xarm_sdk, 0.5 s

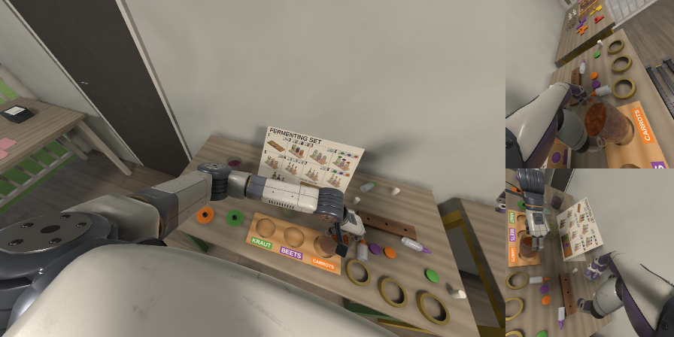R 441 -461 427, 0 0 -100, 64 77 0, 44, tips 15 17 124, 24 76 125, 6 77 125, -10 40 66, -21 39 60. L 384 -195 173, 0 0 -100, -30 96 0, 72, tips 15 -4 124, 24 -91 126, 6 -91 125, -10 -42 56, -22 -42 51. Base. Head 20 52. Camera 121 25 768, 57 21 -79, 35 -94 0
right.set_servo_cartesian([440.8, -460.9, 426.5, -179.9, 0.0, 140.1])
right.set_gripper_position(393)
right.move_thumb(15.0, 17.1, 124.2)
right.move_index(23.6, 76.4, 125.3)
right.move_middle(6.0, 76.7, 125.3)
right.move_ring(-9.6, 39.9, 66.4)
right.move_little(-21.3, 38.8, 59.5)
left.set_servo_cartesian([384.4, -195.2, 172.9, 179.9, 0.2, -162.8])
left.set_gripper_position(638)
left.move_thumb(15.0, -4.1, 124.5)
left.move_index(24.1, -91.3, 125.8)
left.move_middle(6.1, -91.0, 125.3)
left.move_ring(-9.9, -42.3, 56.1)
left.move_little(-21.7, -41.7, 51.3)
base.move(0.0, 0.0, 0.0)
head.move(20.3, 52.3)

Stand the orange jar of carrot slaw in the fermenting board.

right.set_servo_cartesian([440.4, -459.9, 427.0, -179.9, 0.0, 140.1])
right.set_gripper_position(395)
right.move_thumb(15.2, 17.0, 124.2)
right.move_index(23.6, 76.5, 125.3)
right.move_middle(6.0, 76.7, 125.4)
right.move_ring(-9.6, 39.9, 66.5)
right.move_little(-21.1, 38.8, 59.6)
left.set_servo_cartesian([383.9, -194.8, 157.1, 180.2, 0.1, -162.8])
left.set_gripper_position(510)
left.move_thumb(17.6, -45.6, 116.8)
left.move_index(21.8, -69.4, 124.9)
left.move_middle(5.9, -71.1, 122.2)
left.move_ring(-10.0, -42.9, 55.5)
left.move_little(-21.4, -41.7, 51.3)
base.move(0.0, 0.1, 0.0)
